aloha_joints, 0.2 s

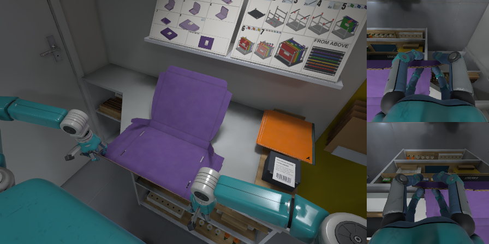R joints 103 66 -90 134 88 -73 45, 375 -190 20, 15 0 -99, 70 71 11, 29, tips 0 -21 123, 22 0 123, 0 21 123, -21 0 123. L joints 82 88 -72 138 88 -78 26, 369 301 21, 14 1 -99, -71 69 -10, 30, tips 0 22 123, 21 0 123, 0 -21 123, -22 0 123. Torso joints 271. Base. Camera 78 -230 678, 68 31 -67, 46 -89 6
[1.433, 1.531, -1.265, 2.405, 1.532, -1.357, 0.452, 0.23, 0.000, 0.022, 0.123, 0.021, 0.000, 0.123, 0.000, -0.021, 0.123, -0.022, 0.000, 0.123, 1.797, 1.152, -1.575, 2.347, 1.527, -1.271, 0.788, 0.23, 0.000, -0.021, 0.123, 0.022, 0.000, 0.123, 0.000, 0.021, 0.123, -0.021, 0.000, 0.123, 0.271, 0.000, 0.000, 0.000]

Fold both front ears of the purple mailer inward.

[1.433, 1.530, -1.265, 2.405, 1.532, -1.357, 0.453, 0.17, 0.000, 0.018, 0.123, 0.016, 0.000, 0.123, 0.000, -0.016, 0.123, -0.017, 0.000, 0.123, 1.796, 1.152, -1.576, 2.347, 1.527, -1.271, 0.788, 0.16, 0.000, -0.016, 0.123, 0.017, 0.000, 0.123, 0.000, 0.016, 0.123, -0.016, 0.000, 0.123, 0.271, 0.000, 0.000, 0.000]
